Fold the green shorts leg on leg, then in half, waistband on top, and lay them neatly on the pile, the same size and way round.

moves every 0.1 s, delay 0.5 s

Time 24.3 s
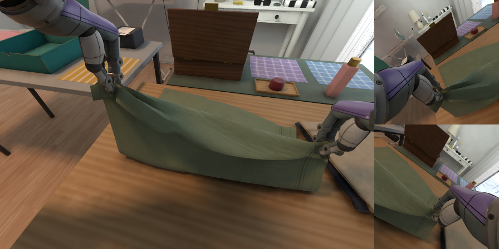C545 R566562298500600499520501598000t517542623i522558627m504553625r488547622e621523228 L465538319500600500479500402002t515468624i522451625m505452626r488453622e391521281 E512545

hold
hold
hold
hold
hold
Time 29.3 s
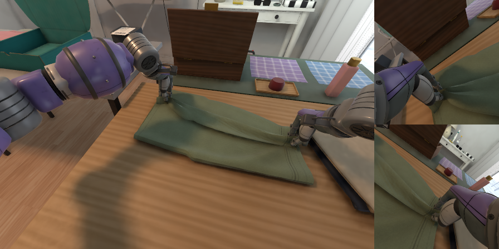C545 R574587323500600500524500597000t517542623i522558627m504553625r488547622e617532241 L481587377500600500476500403002t516468624i522451625m505452626r488453622e420542301 E512545

Rt498482501i499515499m500520500r498527502 Lt500508500i500479502m498475501r499474502
Rt498467502i499522499m501525501r500534500 Lt499522500i500467500m499467500r499466500
Rt497463501i499522498m501523500r500526499 Lt499528500i499471499m499472499r500474499
Rt499476500i500517499m500516500r502511498 Lt499520500i499480498m500484499r501487498
Rt499492499i500507499r501506499 Lt500507500i500493499m499494499r501494499
Rt500501500m500504500
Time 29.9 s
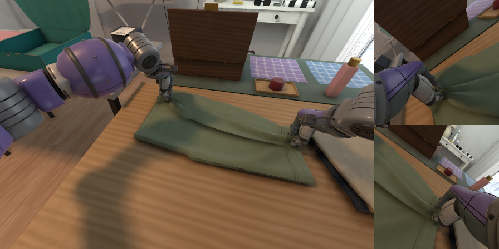C545 R574587323500600500524500597003t518542622i522561627m504558625r487556623e617532241 L481587377500600500476500403006t516466624i522446626m505444626r487443623e421542301 E512545

Lt500499500
Lt500499500
hold
hold
hold
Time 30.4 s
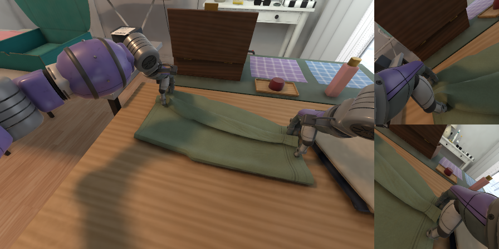C545 R574587323500600500524500597062t515508624i521585625m504584625r488583622e617532241 L480587377500600500476500403061t515492625i521416625m504416625r487416622e420542301 E512545

R500501500
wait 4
R500498501 L500498500
R500493501 L500494501
R500488502 L501488502
R501484503 L501484503
R501482504 L501482503
R501480504 L500480504
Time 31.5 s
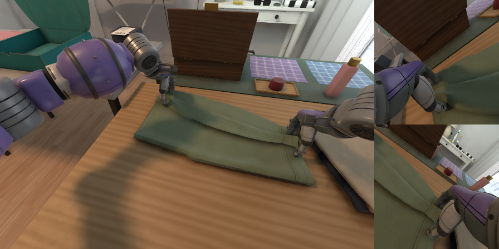C545 R574587323500600500524500597060t515510624i521585625m504585625r488584622e617532241 L481587377500600500476500403060t515491624i521416625m504415625r487415622e420542301 E512545

R501479503 L501479504
R501478504 L501479503
R501478504 L501478503
R500480504 L501480503e503488502
R501482503 L501482503e503488502
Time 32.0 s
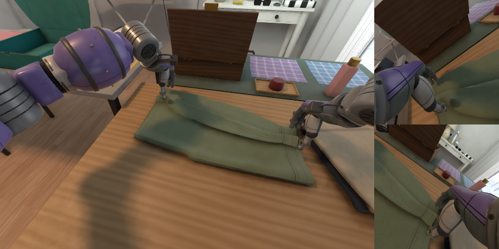C545 R574579324500600500524500597060t515510624i521585625m504585625r488584622e617530241 L481579379500600500476500403060t515491624i521416625m504415625r487415622e422539302 E512545

R501485502 L501485503
R501489502 L500489502
R500494501 L500495501
hold
hold
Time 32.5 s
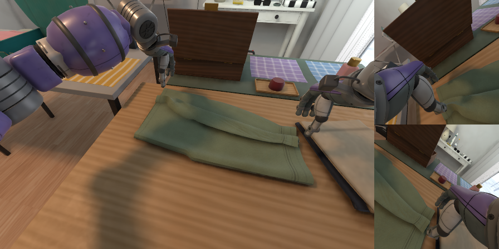C545 R575569326500600500524500597060t515510624i521585625m504585625r488585622e616526243 L481569380500600500476500403060t515491624i521416625m504415625r487415622e424533303 E512545

hold
Lt510494501i500493500m500498501
Lt538474496i501480497m500483502r500492500
Lt554450481i504454483m500458496r498473497
Lt544432463i505455478m500448487r496453486
Lt508428454i504464477m501451477r495452478
Lt488450466i502484486m501476485r497473484
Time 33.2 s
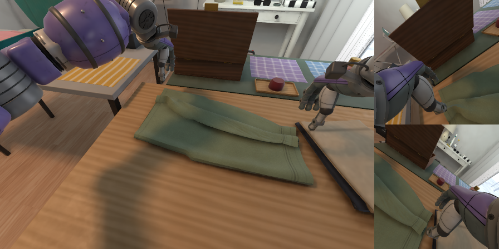C545 R575566326500600500524500597060t515510624i521585625m504585625r488585622e616525243 L481566381500600500476500403060t517490625i521414625m504415625r487415622e424532304 E512545

Lt482474482i501493493m500489491r499490492
Lt490493497i500497496m500494494r500494494
Lt495497499
Rt510505501i500507500m500502500 Lm500497496
Rt537524497i502525495m500515501r499508500 Lt498499500m500498497
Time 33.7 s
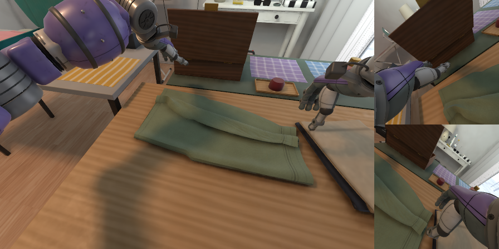C545 R575566326500600500524500597060t515510624i521585625m504585625r488585622e616525243 L481566381500600500476500403033t567404579i526360601m504352608r483361604e424532304 E512545

Rt553548482i504544485m500538497r498523499 Lt499500500
Rt545567464i505545478m500556484r497541491 Lt501500500m500498497
Rt509572454i504530481m500551478r496544483 Lt501500500
Rt486553463i502514488m500527484r497536478 Lt500500499
Rt487526481i501507493m500510491 Lt499500500
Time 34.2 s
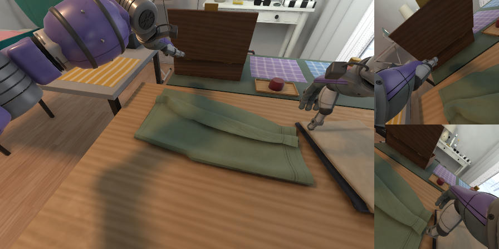C545 R575566326500600500524500597060t528515625i521593625m504588626r488586622e616525243 L481566381500600500476500403029t556396575i526357597m504348604r483356598e424532304 E512545

Rt492509493i500505494m500505494r499509491 Lt497499500
Rt496503499i500504496r499504496 Lt493497500
R497500497499500500500 L502499494499500500500t496498500
R493500493498500500500r500501499 L504499487498500500500t501500500
R489500490498500501500 L506499481498500500500t501500500
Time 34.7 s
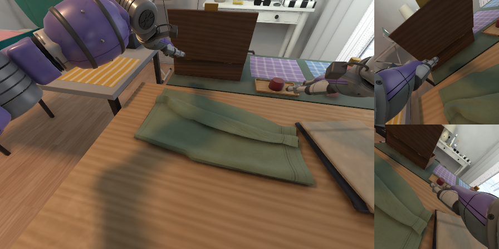C545 R575566326500600500524500597028t560601575i526640601m504649607r483641601e616525243 L481566381500600500476500403029t557397574i526357597m504349605r483356598e424532304 E512545

R488500489497500501500t500499500 L507500477497500501500t504502500
R487501487496499501500t500500501 L509500474496500501500t502501500
R486500486496499501500 L510499472496500501500
R485501485496499501500 L510499469496500501500t501500500
R483501483496500501500 L510500467495500501500t500499500e496497499
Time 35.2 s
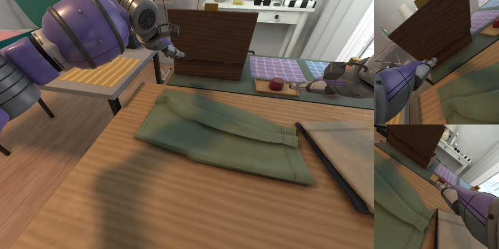C545 R572566324500600498524502597029t556604574i527644597m504653602r482645597e616525243 L483566376500600498476498403027t554395574i526357597m504349605r483356598e423532303 E512545

R482502482495499501500e498496504 L511501465495500501500t499500500
R482503482495499501500e498496504 L513501463495500501500
R482504481495499501500e497497505 L514502460495500501500
R482506480494500501500 L514504460494500501500
R482507481494499501500 L514505459494500502500
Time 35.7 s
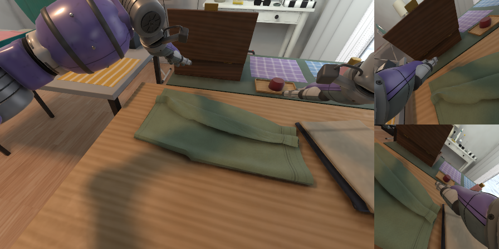C545 R565566316498600491523509597030t556604575i527644597m504653602r482645597e615524245 L488565361498600492476491403028t557396574i526357597m504349605r483356598e420532302 E512545

R482508480494499501500 L514506458494500502500
R483510481495499502500 L514507458494500501500
R484512481495500502500 L514509458495500501500
R485514483496500501500 L514511460496501501500e509504503
R487516485497499500500 L513514461497501501500e510505503
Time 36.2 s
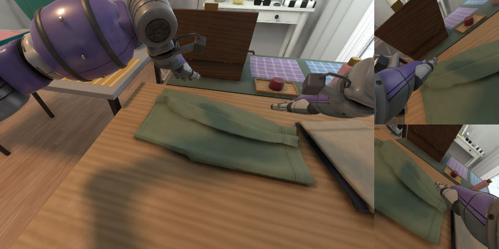C545 R556568306497598482521518596030t556604575i527644597m504653602r482645597e614523247 L495567340496598483477482404028t555396574i526357597m504349605r483356598e420532302 E512545

R489518488 L511517466e508508502
R492518491 L510520472e508511501
R495518495 L507522481499500500500
R498519498 L505524489
R499517500 L503524496
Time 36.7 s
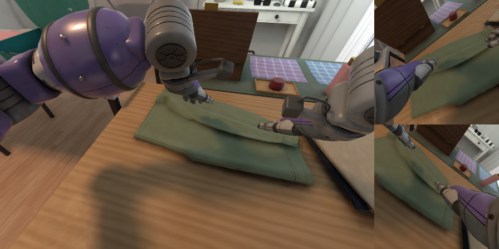C545 R548575297495597475520526595030t556604575i527644597m504653602r482645597e612525250 L501571319494597476477475406028t555396574i526357597m504349605r483356598e424535303 E512545

R500515501 L501522500
R500510501 L500514501
hold
hold
hold
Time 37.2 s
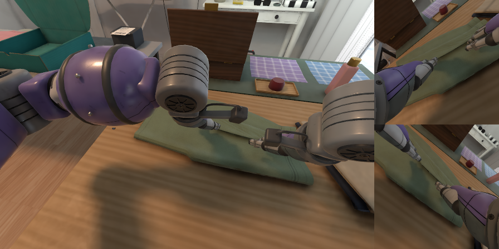C545 R545584294495597474520526594030t556604575i527644597m504653602r482645597e612530251 L505583310494597475476474406028t555396574i526357597m504349605r483356598e427541303 E512545

Li499506507r501505505
hold
L500500500
hold
hold
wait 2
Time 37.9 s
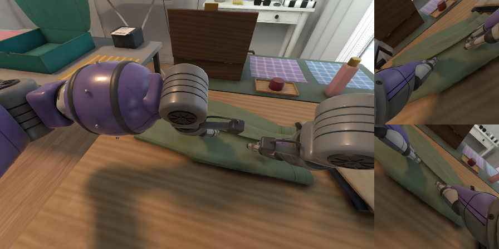C545 R545587294495597474520526595030t556604575i527644597m504653602r482645597e612532251 L505587310494597475476474406027t555396574i526359600m504349605r483358600e427543303 E512545

hold
hold
Ri499495506r501496505
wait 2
Ri500499501
Rr500500499
Ri500501499
Rr500500499
hold
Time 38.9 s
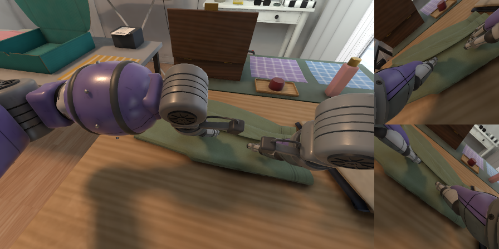C545 R545587294495597474520526595028t556604575i526639602m504653602r483642601e612531251 L505587310494597475476474406025t555396574i525363604m504349605r484360603e427543303 E512545

Rr500500501
hold
hold
R501501502 L501500504
R501502505r500500499 L501500507
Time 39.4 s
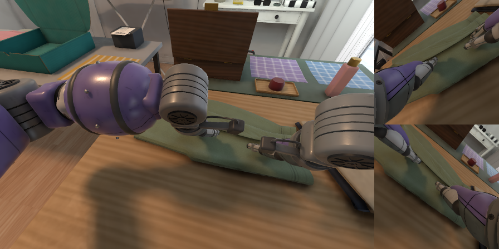C545 R545587294495597474520526595028t556604575i526639602m504653602r483641601e612531251 L505587310494597475476474406025t555396574i525363604m504349605r484360603e427543303 E512545

R502502507 L502500510
R502502507r500500499 L502501511
R503502508 L503501513
R503502509r500500501 L503501513
R503501510 L503500515
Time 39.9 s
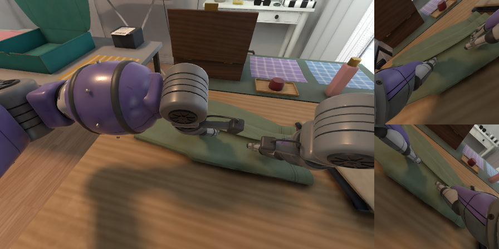C545 R546587295495597474520526595028t556604575i526640602m504653602r483641602e612532251 L505587312494597475476474406025t555396574i525363604m504349605r484360603e427543303 E512545

R503501511 L502500516
R503500511r500499500 L502500517e502495502
R504500511r500500499e499496502 L502500517
R505499511r500500499 L501500517
R505499512 L500499517
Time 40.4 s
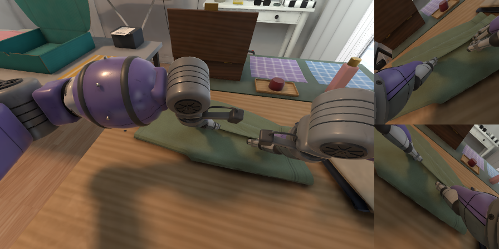C545 R547588300495596474520526594028t556604575i526640602m504653602r483642602e611532252 L507587318494597475476474406025t555396574i525363604m504349605r484360603e428543303 E512545

R505499511 L499500516
R506499510 L498499516
R506500509 L497499515
R505500509 L497499514
R505500508 L497500513
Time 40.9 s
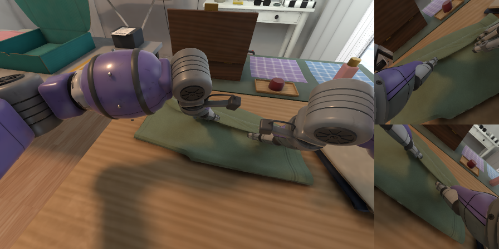C545 R549588305495596474520526594028t556604575i526640602m504653602r483641602e610531253 L507587327494597475476474406025t555396574i525363604m504349605r484360603e430542304 E512545

R505500507 L497500512
R505500506 L497500510
R503500505 L497500508
L498500505m500497497
hold
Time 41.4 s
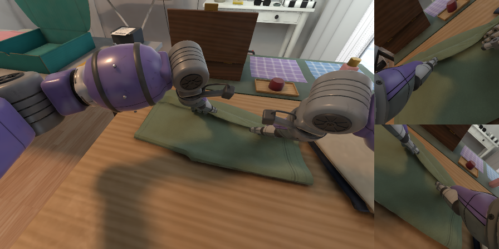C545 R552588310495596474519526594028t556604575i526640602m504653602r483641602e610531254 L506587334494597475476474406025t555396574i525363604m504349605r484360603e430541304 E512545

R501500500
hold
hold
hold
hold
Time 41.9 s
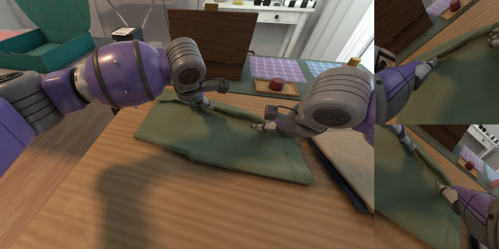C545 R553588312495596474519526595028t556604575i526640602m504653602r483641602e610531254 L505587338494597475476474406026t555396574i525363604m504347603r484360603e430541304 E512545

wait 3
R501500501 L498500503
R503500502 L495501506
R505499503 L493501509
R505499503 L492501510
R506499503 L491500511
R506500504 L490500511
R507499504 L490500512
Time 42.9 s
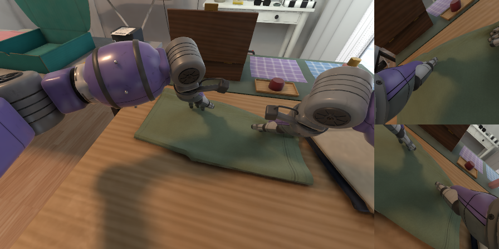C545 R554588313495597474520526595028t556604575i526640602m504653602r483641602e610531253 L504587339494597475477474406027t555396574i525363604m504346602r484360603e429541304 E512545

R507499504 L489501513
R508499505 L488500513
R508499505 L487500513
R508498505 L487500514
R508497505 L486500514
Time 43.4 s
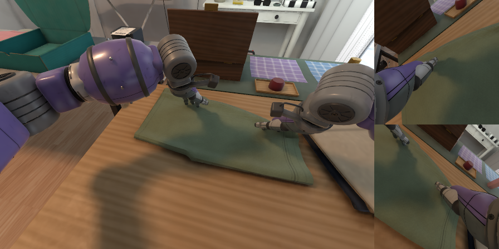C545 R557587314495596474520526594028t556604575i526640602m504653602r483641602e611531252 L499587345494597475477474406027t555396574i525363604m504346602r484360603e427541303 E512545

R508495505 L485500514
R507494505 L484500515e494495499
R506493504 L485500516
R505492503 L485500516
R505491502 L485501516
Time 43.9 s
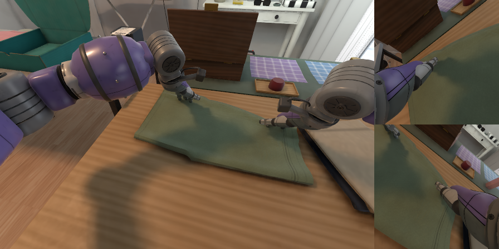C545 R561586317495596474519526595028t556604575i526640602m504653602r483641602e611531251 L493587351494597475476474406027t555396574i525363604m504346602r484360603e425541303 E512545

R504490502 L486501516
R503489501 L489499517
R502489501 L491497517
R501491500 L493495517
R501491500 L493493518
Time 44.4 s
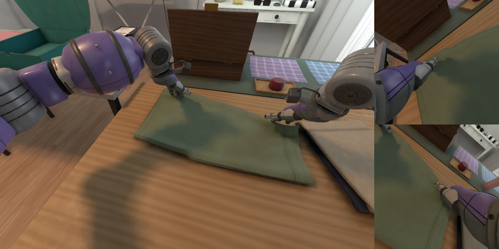C545 R564582319495596474520526594028t556604575i526640602m504653602r483641602e612529251 L485587359494597475476474406027t555396574i525363604m504346602r484361603e422539302 E512545

R501491499 L496490515
R500491499 L497489511
R500492499 L498487507
R500493499 L499487503
R500493499 L499486501
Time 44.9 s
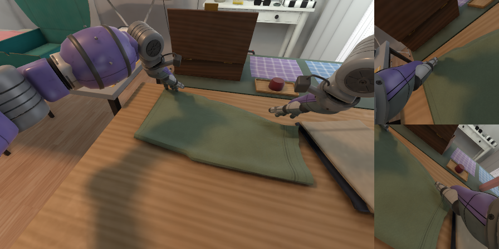C545 R565577319495597474520526595028t556604575i526640602m504653602r483641602e612527251 L480585368494597475476474406027t555396574i525363604m504346602r484361603e425538303 E512545

R500493499 L499486500
R499494499 L499487499
R499495500 L500489498
R500497500
hold
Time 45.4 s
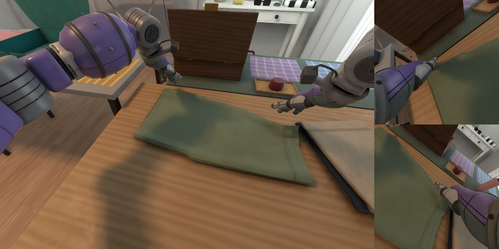C545 R565573319495597474520526595028t556604575i526640602m504653602r483641602e612526250 L479579372494597475476474406027t555396574i525363604m504346602r484361603e427535304 E512545

L500500500
L500500500
E498500
E481500
E452500
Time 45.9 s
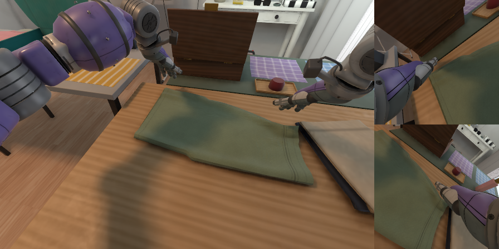C545 R565571318495597474520526595028t556604575i526640602m504653602r483641602e612525250 L479575371494597475476474406027t555396574i525363604m504346602r484361603e427533304 E512545

E421500
E403500
E407500
E432500
hold
hold
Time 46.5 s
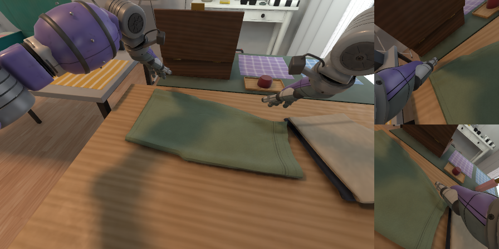C545 R551571327499597474506526596028t556604575i526640602m504653602r483641602e608525267 L458575367497597474490474404027t555396574i525363604m504346602r484361603e417533293 E504545

hold
hold
hold
hold
hold
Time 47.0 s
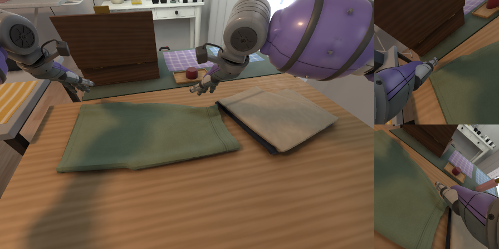C545 R516571338508597475473526593028t556604575i526640602m504653602r483641602e589525300 L415575345506597475523474406027t555396574i525363604m504346602r484361603e400533262 E484545

Lt506503502i500502503m500501501
Lt521524515i498511509m500507507r500503503
Lt520554534i497517514m500525518r501512509
Lt493581545i496526516m500538520r503523515
Lt448592537i497521511m500538515
Lt446567519r503520510
Lt461538503m499511502r501513505
Lt486516497
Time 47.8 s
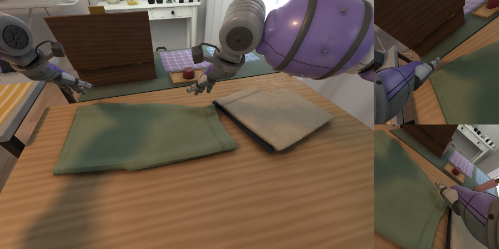C545 R515571339508597475473526593028t556604575i526640602m504653602r483641602e589525301 L415575345506597475523474406037t574416588i524374613m504355610r484364606e400533262 E484545

Lt491506498
Rt505497501i500497502m500499501
Rt520476514i498489510m500491508r500497503
Rt519446534i497480516m500476518r502488510
Rt493420545i496472518m500469518r503478515
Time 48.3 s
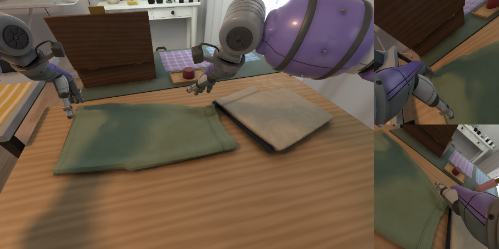C545 R515571339508597475473526593028t556604575i526640602m504653602r483641602e589525301 L415575345506597475523474406096t521510624i521394624m504394625r487392621e400533262 E484545

Rt448408537m500469514r504472516
Rt442433519i498485507m500474507
Rt461461502r501487505
Rt487484496
Rt493494498
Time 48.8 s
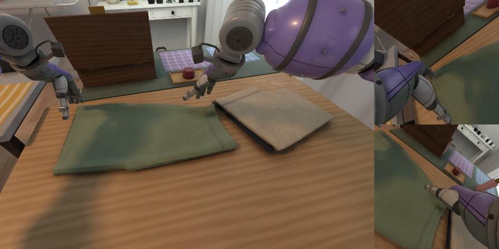C545 R515571339508597475473526593054t576557605i523620617m504632618r485630611e589525301 L415575345506597475523474406096t515512623i521394624m504394626r487393622e400533262 E484545

hold
R498501498499500501500e500498500
R496503495497500503500e502498499
R493504491495499505500e501497499
R490505487493498507500e501499499
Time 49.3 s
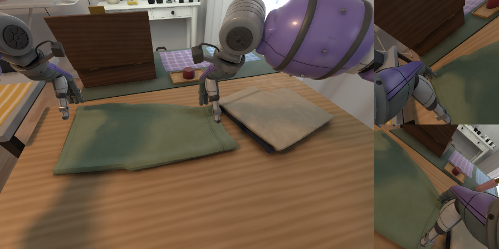C545 R515571339508597475473526593096t520488623i521606624m504606625r487607621e589525301 L415575345506597475523474406096t515512623i521394624m504394626r487393622e400533262 E484545

R487505484491498508500e502501499
R485506480488499510500e502502499
R482504477486499513500e503501498
R480501475485500515500e505502497
R478499473483501516500e504502497 Le499497500
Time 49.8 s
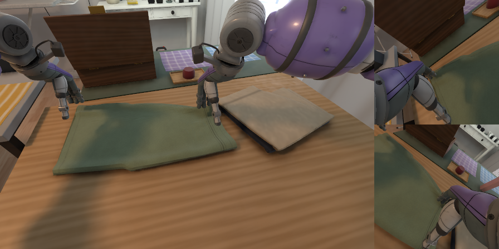C545 R512573335502595469470530590096t515488623i521606624m504606625r487607621e590524300 L415574345506597475523474406096t515512623i521394624m504394626r487393622e400533262 E484545

R476496472481503518500e504501497
R475491473479505520500e506501496
R474486475477508522500e506502496
R474481480476511522500e506503496
R475476486475514522500e505502496
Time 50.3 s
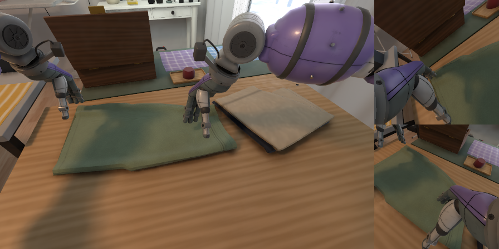C545 R502573322482583446461544581096t515488623i521606624m504606625r487607621e591525299 L415574345506597475523474406096t515512623i521394624m504394626r487393622e400532262 E484545

R477474494473517523500e507502495
R480473504472521523500e507503495
R485474515471524520500e507503495
R488475526469528519500e507503495
R492478536468532518500e505502496
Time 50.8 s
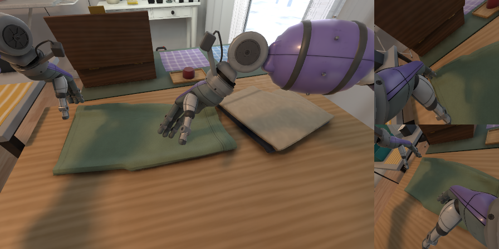C545 R488564310448544426453557567096t515488623i521606624m504606625r487607621e594526298 L415575345506597475523474406096t515512623i521394624m504394626r487393622e400532262 E484545

R495482546464535517500e504504497
R499486553460538515500e501504499
R503493555456539514500
R508504552453539513500
R513517547450539511500e493506505
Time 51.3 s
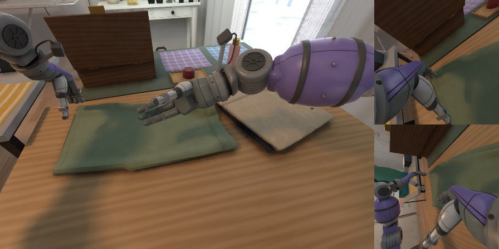C545 R479549319414484452457573553096t515488623i521606624m504606625r487607621e597526295 L415574345506597475523474406096t515512623i521394624m504394626r487393622e400532261 E484545

R519531537449538508500e493505505
R524544525448538505500e493505505
R528548512450536504500e494504504
R532550502451535502500e495504503
R536543496454533502500e500502500
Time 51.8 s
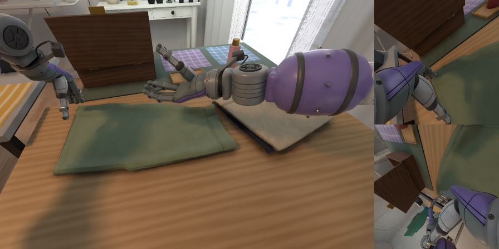C545 R481547350418459539462591515096t515488623i521606624m504606625r487607621e595529296 L415575345506597475523474406096t515512623i521394624m504394626r487393622e400532262 E484545

R537533492457531503500e503500498
R535524490460530505500e504501497
R531515487462529506500e506499496
R528510484463527507500e505500496
R523504482466524507500
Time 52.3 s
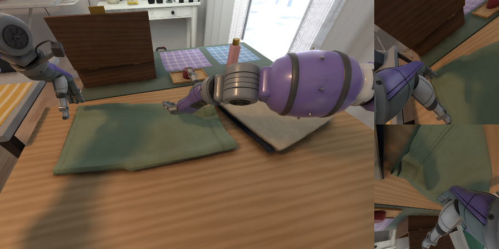C545 R498572357464519592448578464096t515488623i521606624m504606625r487607621e594531298 L415574345506597475523474406096t515512623i521394624m504394626r487393622e400532262 E484545

R519500479468522507500
R514496478471519507500
R510492478473516506500
R507490479475514506500
R506488481478512505500
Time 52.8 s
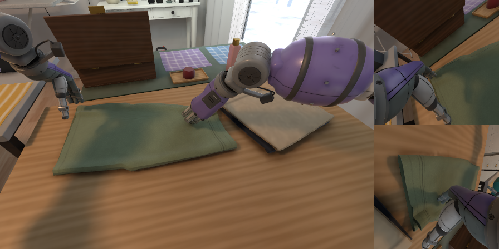C545 R515582349500573568421542455096t515488623i521605624m504606625r487607621e597531295 L415574345506597475523474406096t515512623i521394624m504394626r487393622e400532262 E484545

R505488483481509505500
R503488486483507504500
R502489487485506503500
R501490490489505503500
R502492493492503502500
